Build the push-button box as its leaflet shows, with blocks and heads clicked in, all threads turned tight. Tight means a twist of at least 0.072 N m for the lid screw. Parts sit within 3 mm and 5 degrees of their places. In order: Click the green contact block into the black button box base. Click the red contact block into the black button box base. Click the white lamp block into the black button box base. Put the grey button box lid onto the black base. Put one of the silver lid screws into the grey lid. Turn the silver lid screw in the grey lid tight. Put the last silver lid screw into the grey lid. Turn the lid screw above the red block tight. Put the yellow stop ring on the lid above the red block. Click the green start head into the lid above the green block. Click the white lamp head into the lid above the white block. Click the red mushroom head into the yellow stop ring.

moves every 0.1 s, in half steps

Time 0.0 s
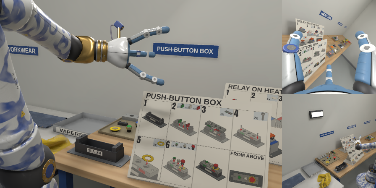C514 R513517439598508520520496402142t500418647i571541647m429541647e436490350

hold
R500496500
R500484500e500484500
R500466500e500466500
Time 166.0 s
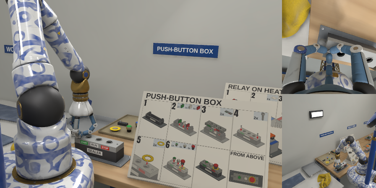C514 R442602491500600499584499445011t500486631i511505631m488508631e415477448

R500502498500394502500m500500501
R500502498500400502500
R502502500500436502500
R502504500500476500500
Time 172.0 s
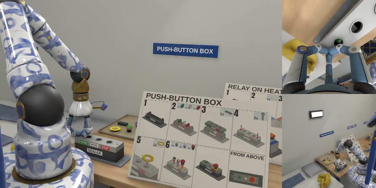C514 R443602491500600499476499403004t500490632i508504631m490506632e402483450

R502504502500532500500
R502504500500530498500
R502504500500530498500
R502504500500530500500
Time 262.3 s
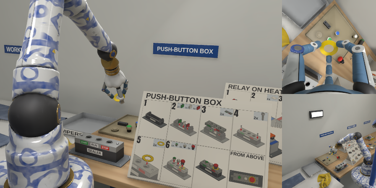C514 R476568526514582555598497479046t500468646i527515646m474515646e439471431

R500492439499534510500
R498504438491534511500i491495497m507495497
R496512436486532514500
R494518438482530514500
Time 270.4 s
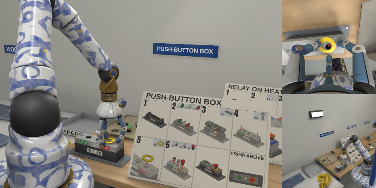C514 R472597477500600500547500412048t500468647i528516647m472516647e428478440

Rt500501499
hold
hold
Rt500499501
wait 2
R500500500500510500500t500499500
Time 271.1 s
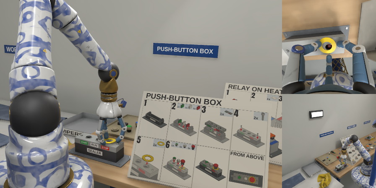C514 R472597477500600500547500412048t500469647i528516647m472516647e428478440

R500498500500520500500t500497500i502501500m498501500
R500498500500516500500t500490500i507503500m494503500
Rt500490500i508504500m493504500
Rt500494500
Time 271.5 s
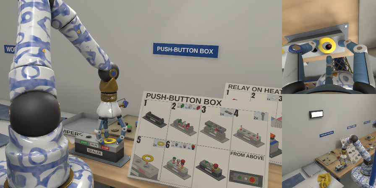C514 R472597477500600500538500408061t500461647i533519647m468519647e427478440

hold
hold
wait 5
R500502500
R500504500
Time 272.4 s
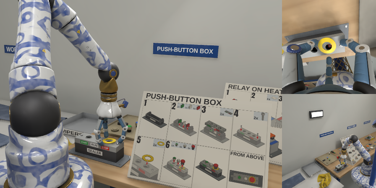C514 R472598477500600500538500408066t500459647i536521647m465520647e427478440

R500504500
R500504500
hold
R500504500498502502500
hold
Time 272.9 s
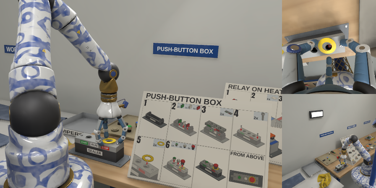C514 R472598477500600500538500407066t500459647i536520646m465520647e427478441

hold
R504504501500490500500
R510504503500480500500
R513502504500474500500
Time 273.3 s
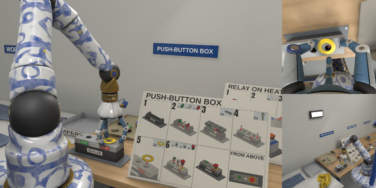C514 R473598478500600500546500411065t500459647i534521646m465520647e428478441

R513502504500474500500
R510502503500482500500
R506502499500490500500
R503504496
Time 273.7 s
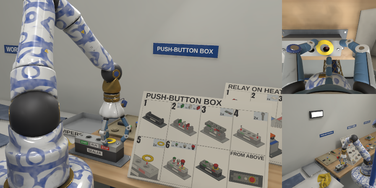C514 R474598478500600500556500417065t500458647i534520646m465520647e430478441

R503504494i502500501
R503502492t500502499i503501501
R503502492
R503502494
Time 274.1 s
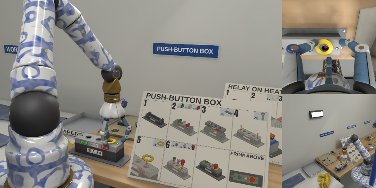C514 R475598477501600501556500417064t500460646i535518646m465520647e430477440

R503502494498500502500t500500501i502503501
R503502492t500499501i502504501
R503504492
R503504492i502505501
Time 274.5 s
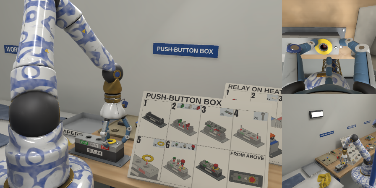C514 R475598475500600500556500417066t500459647i536518646m465520647e431477440

R503504492
Ri500502500
Ri499499500
Rt500502499i499498499
hold
Rt500503500
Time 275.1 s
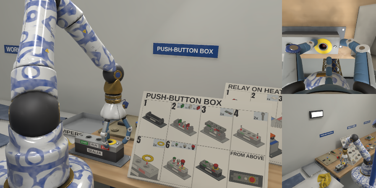C514 R476598475499600500556501417067t500458646i536521647m465520647e432477439

R500496498i498499500m503498500
R502472500500500498500t500508500i493496500m508495500
R503444508501498496500t500512500i490494500m510494500
R508428529511494493500t500503500i497498500m503498499
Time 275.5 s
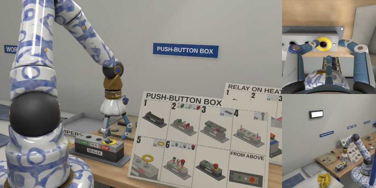C514 R476592475501600501556501417053t500465647i531517647m471517647e431474435

R513428551521490487500t500506498i493496498m508496497
R519440568526486483500t500503500i497498500m502499500
R520452574528484482500t500503500i497498500m503498500
R520460576530484482500t500504500i495497499m505497499
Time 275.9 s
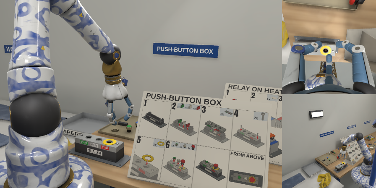C514 R479580488510598518564508424043t500470646i526515646m475514646e431470427

R520460576532484480500t500499500i500501500m500500501
R520462578532482480500t500503499i496498499m503498499
R521464582530480482500t500499501i502501501m497502501
R524470592524478483500t500500501
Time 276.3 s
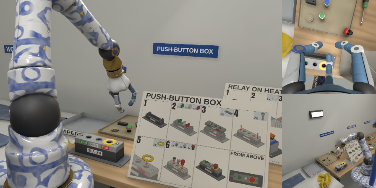C514 R484571506519590540575514435038t500472646i523513646m478513646e433469426

R523480598518474484500i502501501
R519500598505470489500
R516518591491470495500
R512534575480472501500
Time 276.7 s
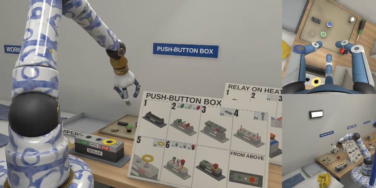C514 R488570526517587547587509452042t500471647i525514646m475514646e438475438

R505542558472476504500
R503546540469480506500
R500548534467484506500
R500548532467484506500
